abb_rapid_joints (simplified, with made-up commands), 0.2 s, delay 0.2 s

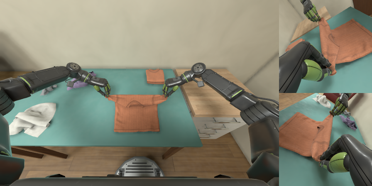R joints 66 46 -66 77 119 -75 -62, 498 -175 912, -13 21 -97, 8 98 20, 0, tips 14 39 125, 20 51 126, 3 49 127, -12 47 122, -28 49 109. L joints 89 50 -105 74 146 -66 -79, 499 216 911, -12 -21 -97, -9 98 -20, 0, tips 14 -37 125, 21 -51 126, 4 -49 127, -13 -47 122, -27 -49 109. Torso joints 402. Base. Head 0 48. Camera 102 0 1369, 67 0 -74, 0 -100 0
T_ROB_R: MoveAbsJ [66.1,45.9,-65.7,76.8,118.7,-74.6,-61.9], v10, fine, tool0;
T_ROB_R: g_MoveTo 0.0;
T_ROB_R: Set_thumb [14.5,39.0,125.4];
T_ROB_R: Set_index [20.0,51.3,125.8];
T_ROB_R: Set_middle [3.3,49.2,126.6];
T_ROB_R: Set_ring [-12.4,47.0,121.9];
T_ROB_R: Set_little [-27.6,48.6,109.3];
T_ROB_L: MoveAbsJ [89.4,50.4,-105.0,73.7,145.5,-65.7,-78.5], v10, fine, tool0;
T_ROB_L: g_MoveTo 0.0;
T_ROB_L: Set_thumb [14.2,-36.5,125.3];
T_ROB_L: Set_index [20.8,-51.2,125.9];
T_ROB_L: Set_middle [3.6,-49.3,126.6];
T_ROB_L: Set_ring [-12.8,-47.4,121.9];
T_ROB_L: Set_little [-27.1,-49.3,108.8];
Set_torso [402.2];
Set_base [0.0,0.0,0.0];
Set_head [0.1,47.9];

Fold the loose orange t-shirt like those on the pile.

T_ROB_R: MoveAbsJ [67.8,34.0,-68.8,55.1,116.5,-81.2,-68.6], v500, fine, tool0;
T_ROB_R: Set_thumb [17.1,60.3,117.5];
T_ROB_R: Set_index [19.8,39.5,121.4];
T_ROB_R: Set_middle [4.4,42.0,122.8];
T_ROB_R: Set_ring [-12.4,46.9,121.9];
T_ROB_R: Set_little [-27.5,48.6,109.3];
T_ROB_L: MoveAbsJ [81.0,37.6,-98.9,51.4,140.8,-75.8,-79.7], v500, fine, tool0;
T_ROB_L: Set_thumb [16.9,-58.5,117.5];
T_ROB_L: Set_index [20.1,-38.2,120.9];
T_ROB_L: Set_middle [4.1,-42.5,122.2];
T_ROB_L: Set_ring [-12.7,-47.8,121.8];
T_ROB_L: Set_little [-27.1,-49.2,108.9];
Set_torso [403.0];
Set_base [-0.1,0.0,0.0];
Set_head [0.3,47.9];
